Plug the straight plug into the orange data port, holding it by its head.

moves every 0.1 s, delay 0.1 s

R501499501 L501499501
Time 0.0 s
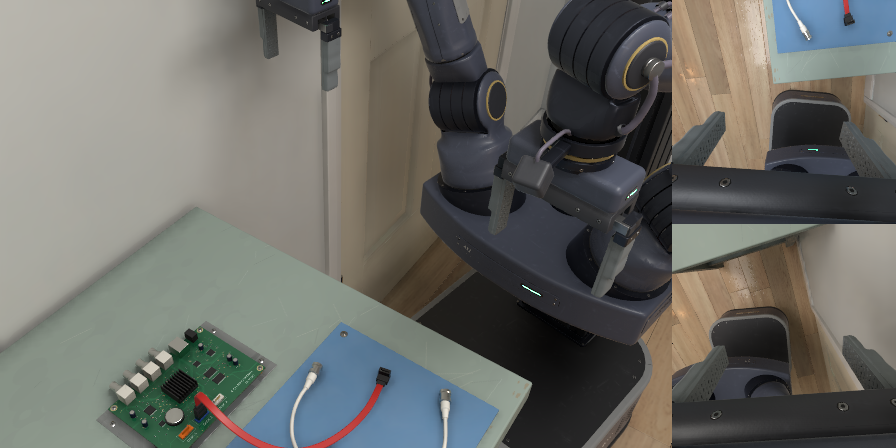C542 R487621457500600500431500572110e527588519 L552625371500600500431500572110e618589407

R501500501
L501497501
Re500494501 L501494500e499494500
Re501490503 L501491500e500490500
Re501487503 L501489501e500488499
Re501487503 L501487501e500487499
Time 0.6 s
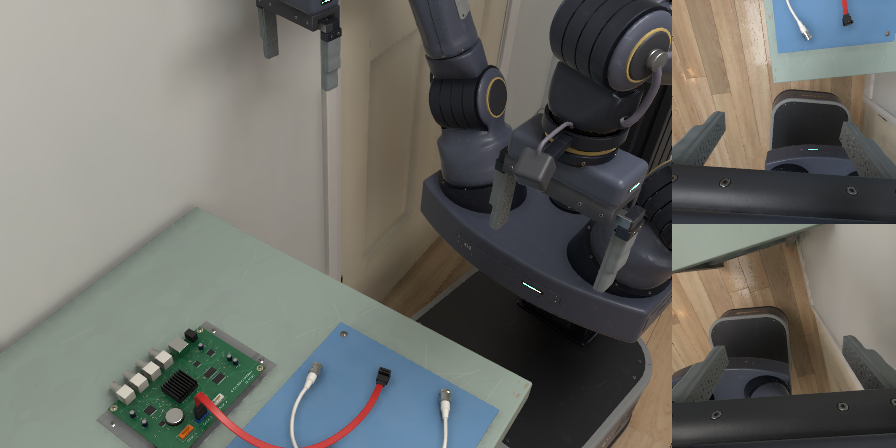C542 R487621457500600500431500572110e527585520 L552622371500600500431500572110e618586407

Re502484503 L500484501e499485500
R501500500e502483504 L500482501e499483500
R501500500e501482504 L501482500e500482500
Re501480504 L501480500e500480500
Re501479503 L501479501e500480500
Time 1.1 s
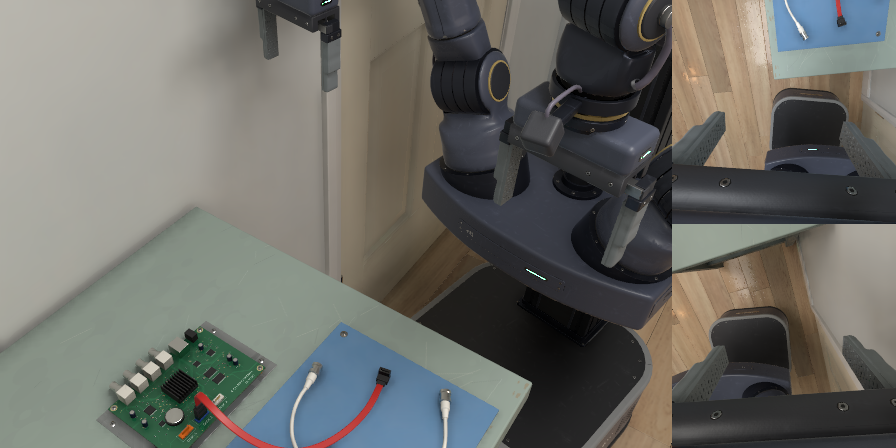C542 R487621457500600500431500572110e528575522 L552613371500600500431500572110e617576407

Re501479502 L501479501e500480500
Re501479502 L501478500e499479500
Re500479501 L501478500e499479500
Re500480501 L501479501e500480499
Re499480500 L501479501e500480499
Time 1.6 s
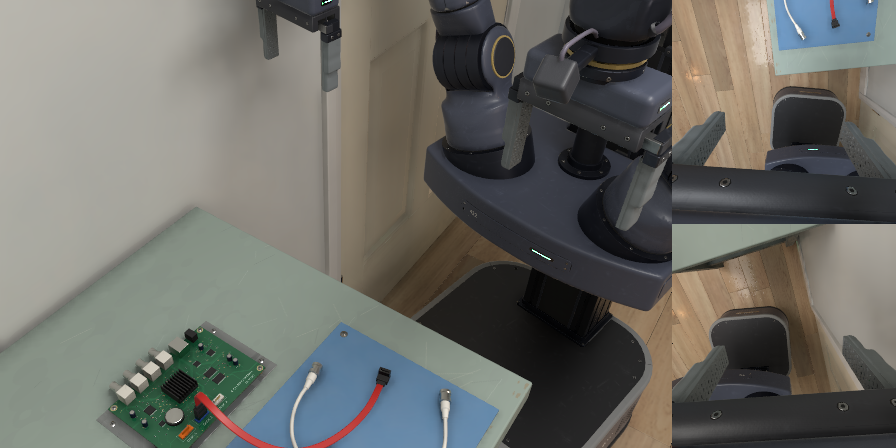C542 R487621457500600500431500572110e528563523 L552601371500600500431500572110e617565407

Re499481500 L501481501e500480500
Re499481500 L501481501e500481500
Re499483499 L501483501e500483500
Re498486499 L501485500e499486500
R501498500e498489499 L501488500e499489500
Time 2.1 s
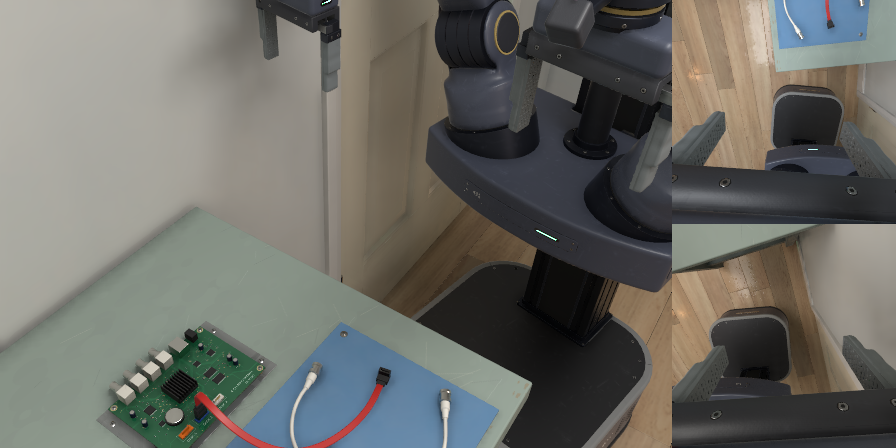C542 R487621457500600500431500572110e528554523 L552591371500600500431500572110e618555407

Re499491499 L501490501e499491500
L501492501e499493500
R501499501 L501495501e499496499
hold
hold
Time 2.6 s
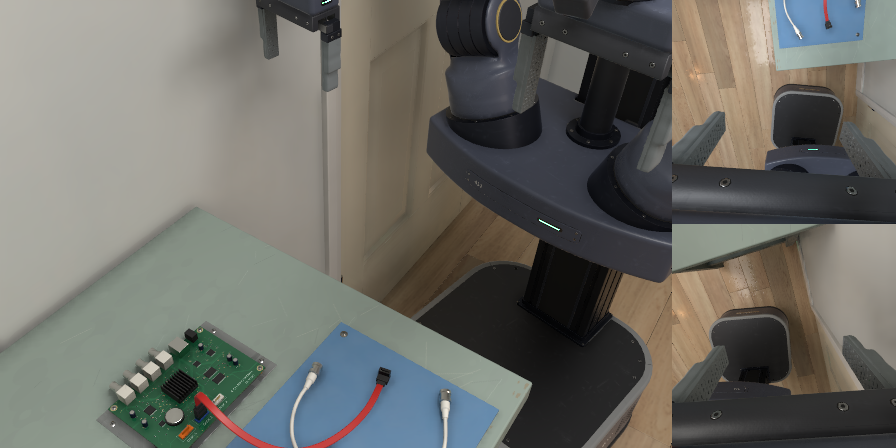C542 R487621457500600500431500572110e527551523 L552587371500600500431500572110e618552407

hold
R499501493499500501496
R497504484497499503485
R495509469496498504500
R493513456495498504482
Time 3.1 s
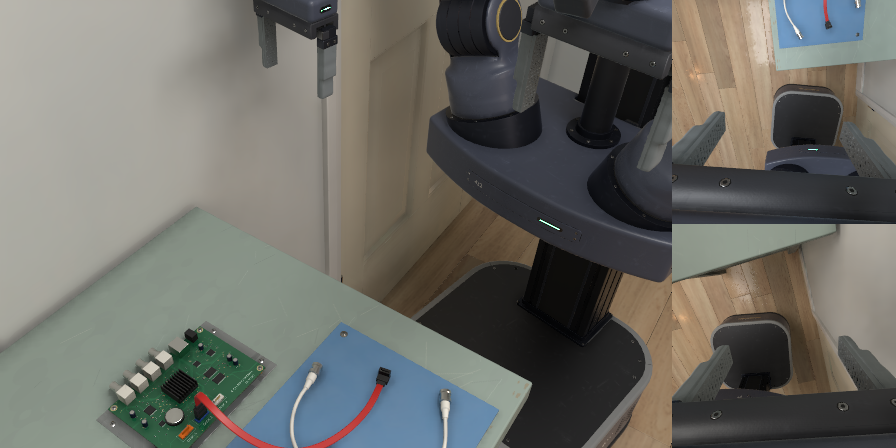C542 R485622452497600497430500571096e526551521 L552587371500600500431500572110e618552407

R491515450494497505500
R490515449493497506488
R491515450493498506500 L501499501
R491516450494498505489
R490516450494497505500
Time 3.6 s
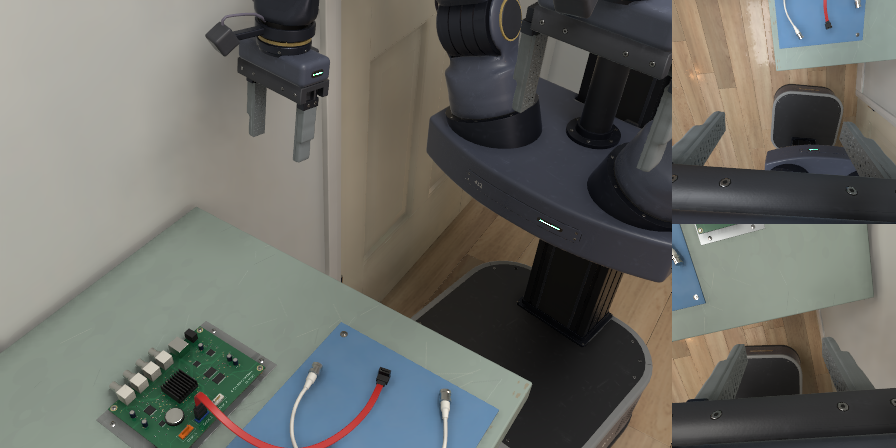C542 R480632421488598486427501568061e516557501 L552587371500600500431500572110e618552407

R489517450493497506488
R489517450493498506500
R489517451493498506489
R489518450493497506500
R489519452494497505488
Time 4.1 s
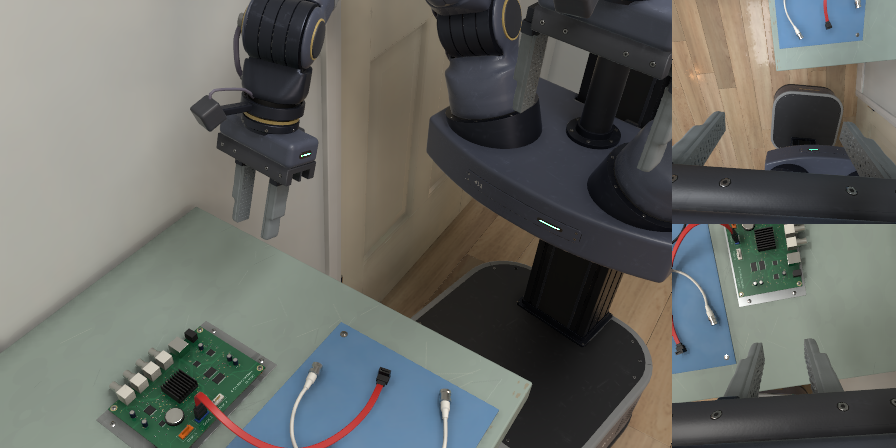C542 R474642394480594474423501564038e510566481 L552587371500600500431500572110e618552407

R489521453494498505500
R488522454493498506500
R487524454493497506500
R487524457493497506500
R488523465493498506500
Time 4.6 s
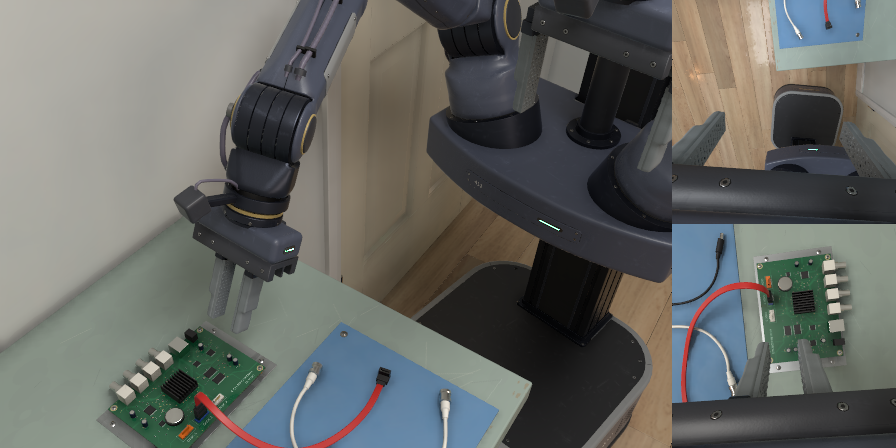C542 R467656368473589463420501560026e508583462 L552587371500600500431500572110e618552407

R490519476494498505500
R492513486495498504500
R494508492496499503500
R498503497
hold
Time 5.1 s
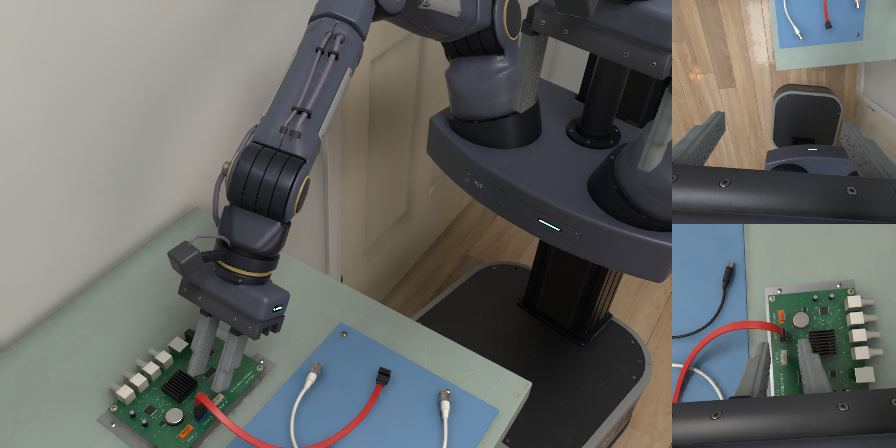C542 R464663360469584456419500558026e508590457 L552587371500600500431500572110e618552407

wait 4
R500498502
hold
hold
hold
R500501500
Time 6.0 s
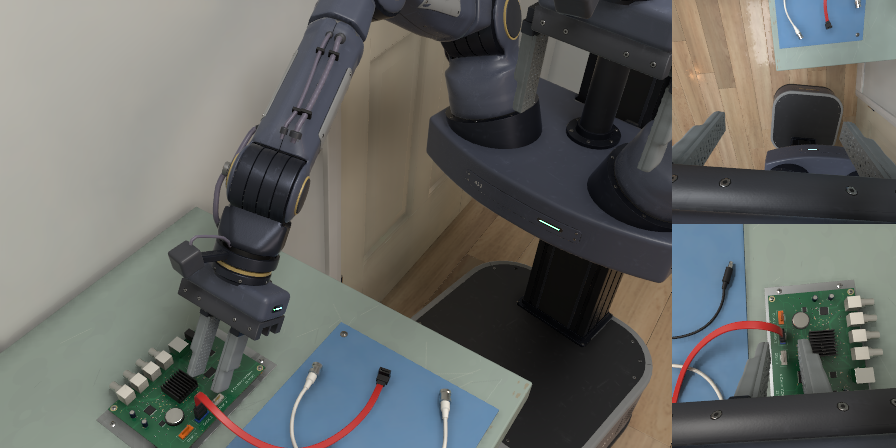C542 R464663360469584456419500558026e508590457 L552587371500600500431500572110e618552407

R499503498500500500495
R498507497
R498509496500500501491
R497508496
R498508496
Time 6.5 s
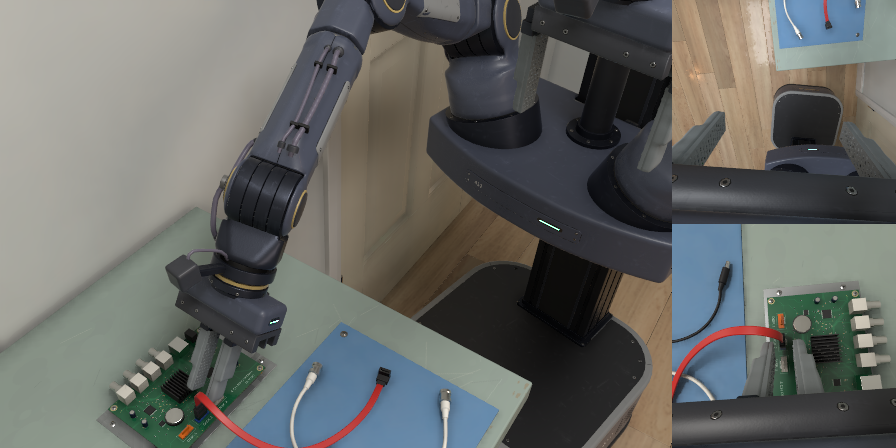C542 R463666358468584456419500558017e508593455 L552587371500600500431500572110e618552407

R497507497
R498506497
R498503498
R500502500
hold
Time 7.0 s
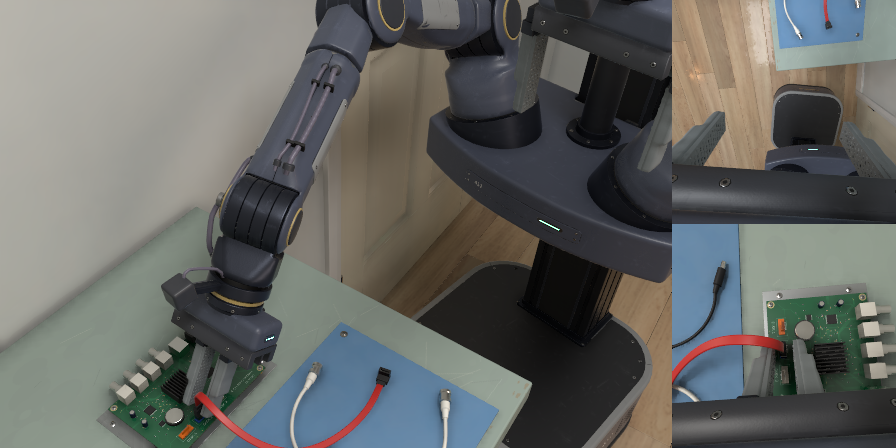C542 R461670356468584456419499558017e507597453 L552587371500600500431500572110e618552407

R500499501
hold
R501499501500501500483
R501499501
hold
hold
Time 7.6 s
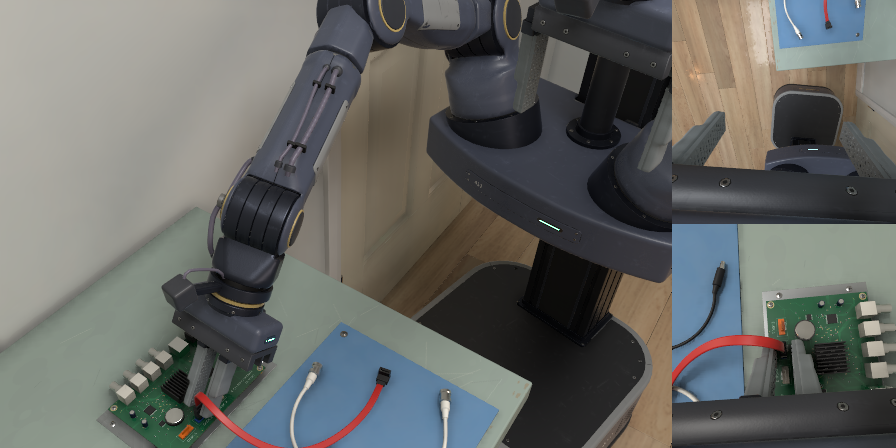C542 R461670356468584456419499559005e508598452 L552587371500600500431500572110e618552407

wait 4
R500497501
R500494501
R500491501
R500488501499500500500
R500487501
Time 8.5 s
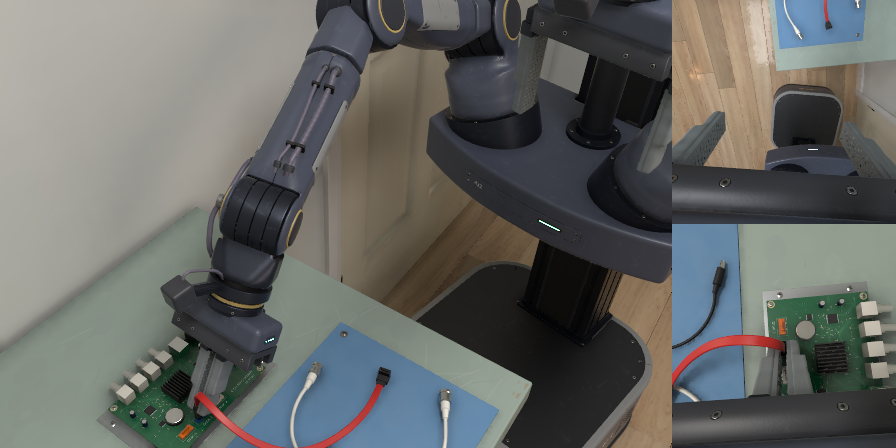C542 R461670356468584457419500559005e508598452 L552588371500600500431500572110e618552407

R500489501
R500499499
R497500496
R494501492
R493501490
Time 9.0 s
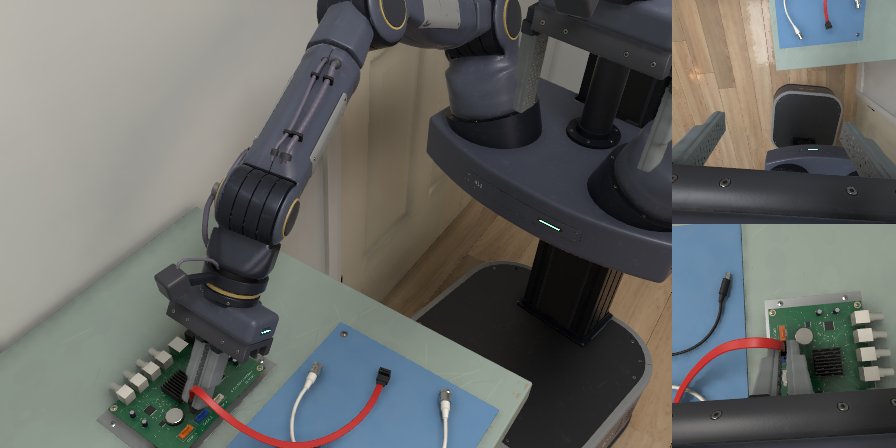C542 R460666355468584456419500559005e508598452 L552587371500600500431500572110e618552407

R494502492
R497501496
R499500499
hold
hold
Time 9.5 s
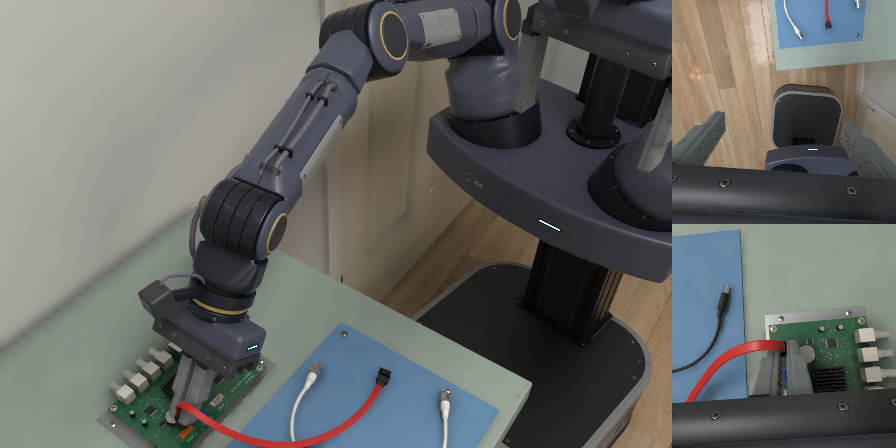C542 R457667351468584456419500559005e508606448 L552587371500600500431500572110e618552407

R501501501
R501502500
R501503501
R501504501
R500504502
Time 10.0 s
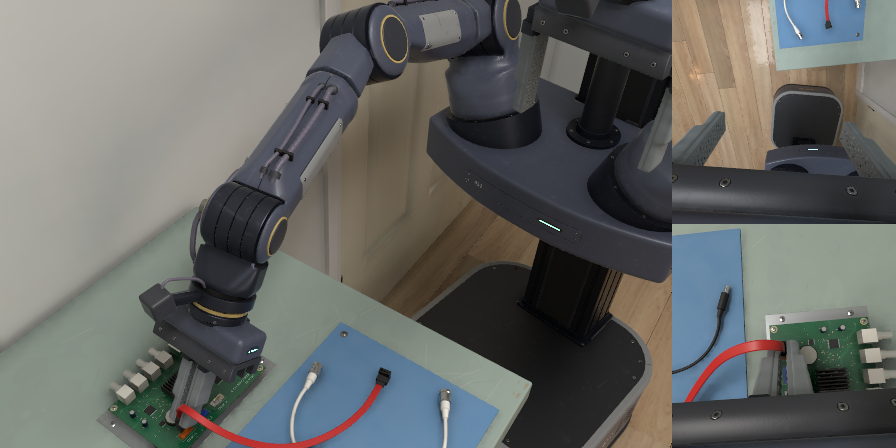C542 R458668351468584456419500559005e509606448 L552587371500600500431500572110e618552407

R500506501
R501507501
R501509502
R501510502
R501511502
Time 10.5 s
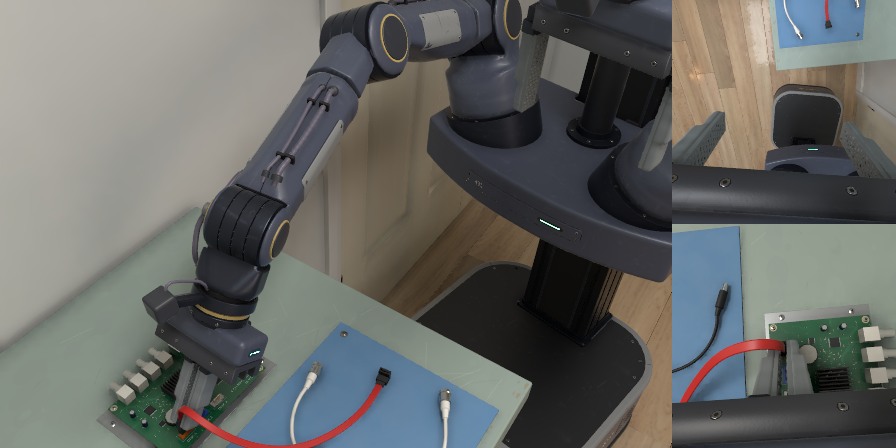C542 R458669351467583455419500559005e508606448 L552587371500600500431500572110e618552407

hold
hold
R501511502
R501511502
hold
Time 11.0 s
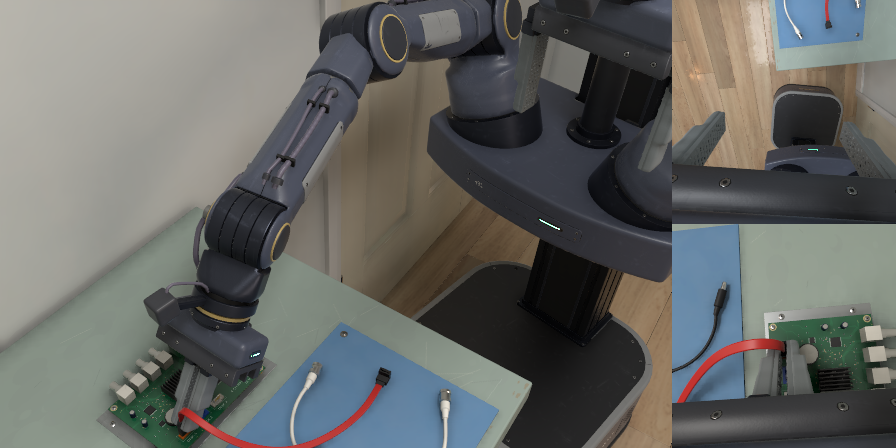C542 R458670351467583455419500559005e508606448 L552587371500600500431500572110e618552407

hold
R501506501
R501502501
R500500501
R500498501
hold
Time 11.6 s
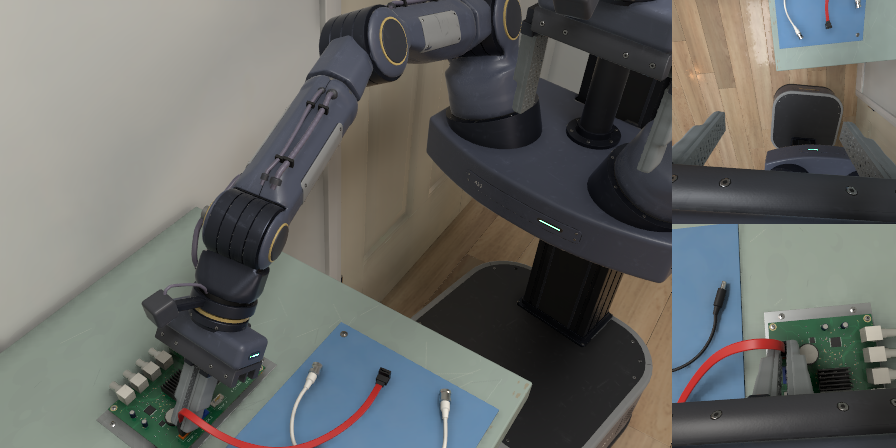C542 R458670351468584456419500559005e508607448 L552587371500600500431500572110e618552407

hold
R501497501
hold
hold
R500497501500500500516
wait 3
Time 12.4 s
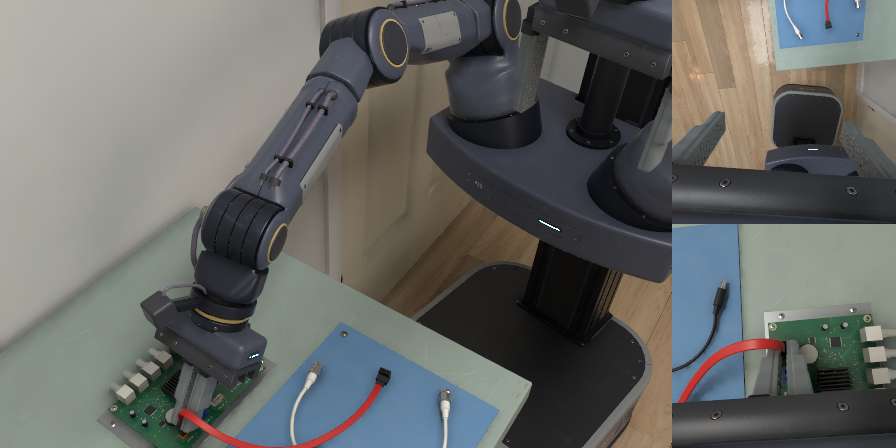C542 R457669351468584456419500559012e509607448 L552587371500600500431500572110e618552407

hold
hold
R502498502
R504493505
R506485509499500500508
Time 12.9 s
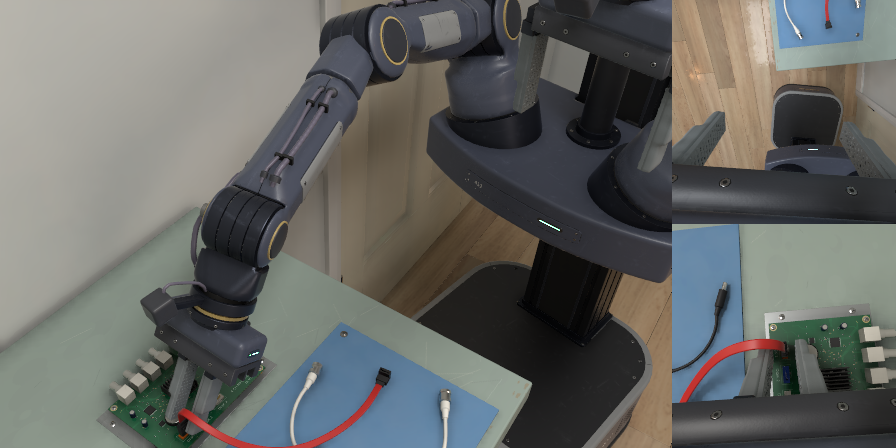C542 R458668352468584456419500559021e508605448 L552587371500600500431500572110e618552407

R509476514e496471516
R512470516500500500512e498469518
R512469517
R511474515
R507483511
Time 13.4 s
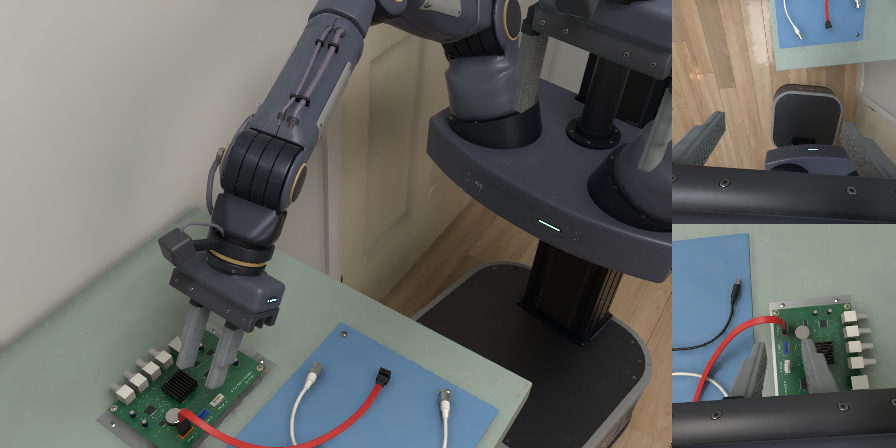C542 R464654359468584455419500559033e508588458 L552587371500600500431500572110e618552407

R504490506
hold
hold
hold
hold
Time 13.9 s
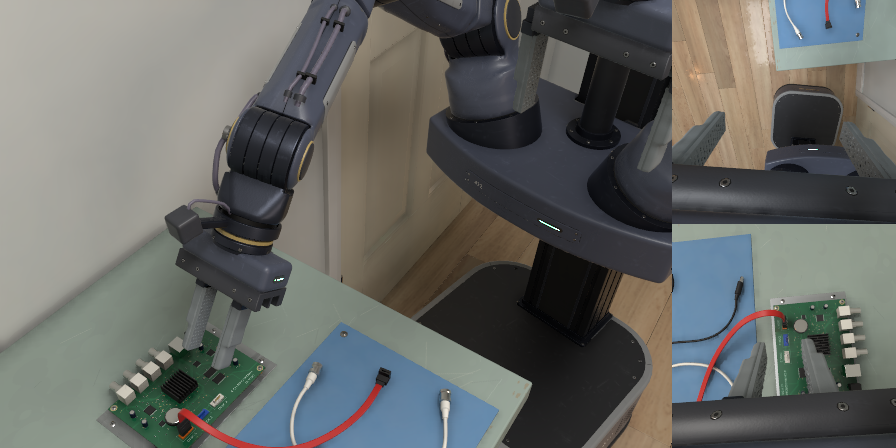C542 R464652361468584456419500559033e509586459 L552587371500600500431500572110e618552407

hold
hold
hold
hold
hold
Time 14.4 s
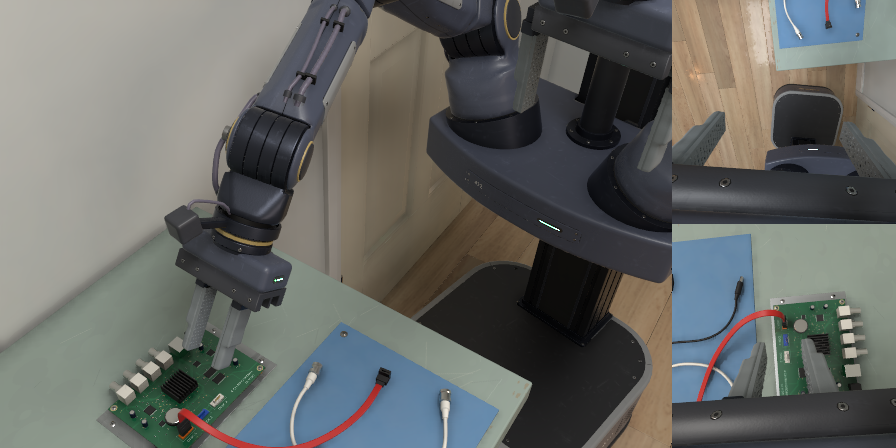C542 R464652361468584456419500559033e509586459 L552587371500600500431500572110e618552407

done
